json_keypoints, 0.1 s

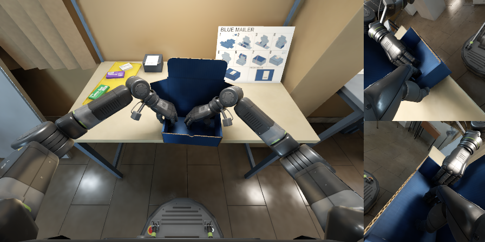R 469 -72 797, 0 1 -100, 8 100 1, 55, tips 15 11 124, 20 81 125, 4 81 125, -13 81 122, -27 84 109. L 484 77 814, 11 11 -99, 11 99 13, 8, tips 16 -42 123, 21 -64 125, 5 -66 124, -12 -63 121, -28 -67 109. Base. Head 0 49. Camera 104 1 1335, 60 0 -80, 0 -100 0
{"right": {"points": [469.6, -72.6, 917.1, 465.9, -109.2, 796.9, 472.2, -34.6, 797.2], "thumb": [14.5, 11.2, 124.0], "index": [20.3, 81.3, 125.4], "middle": [4.3, 80.9, 124.8], "ring": [-12.7, 81.3, 121.8], "little": [-27.5, 84.1, 109.2]}, "left": {"points": [471.1, 62.9, 932.8, 485.9, 90.3, 816.1, 483.0, 62.9, 812.6], "thumb": [16.4, -42.1, 123.0], "index": [21.2, -64.3, 124.6], "middle": [4.5, -65.5, 124.4], "ring": [-12.1, -63.4, 121.2], "little": [-27.6, -67.3, 108.8]}, "base": [0.0, 0.0, 0.000], "head": [0.001, 0.851]}

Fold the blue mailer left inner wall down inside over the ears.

{"right": {"points": [468.9, -72.7, 919.0, 464.7, -109.6, 799.4, 470.7, -37.8, 798.7], "thumb": [15.5, 15.0, 124.1], "index": [20.8, 83.0, 125.3], "middle": [4.3, 81.1, 124.8], "ring": [-12.7, 80.8, 121.8], "little": [-27.5, 83.4, 109.3]}, "left": {"points": [471.2, 60.4, 930.8, 485.3, 84.1, 813.6, 483.3, 64.2, 811.1], "thumb": [16.4, -50.1, 120.0], "index": [21.1, -62.8, 124.5], "middle": [4.0, -65.1, 124.4], "ring": [-12.1, -63.7, 121.3], "little": [-27.6, -66.5, 108.5]}}
